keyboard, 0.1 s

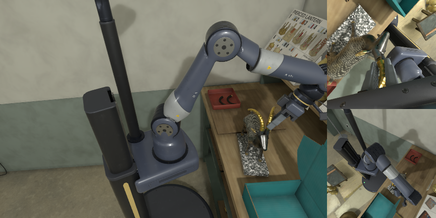R 346 526 562, -52 85 6, -47 -23 -85, 15. Base. Camera 792, -6 59 80, 100 10 0

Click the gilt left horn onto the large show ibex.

> f1 x15
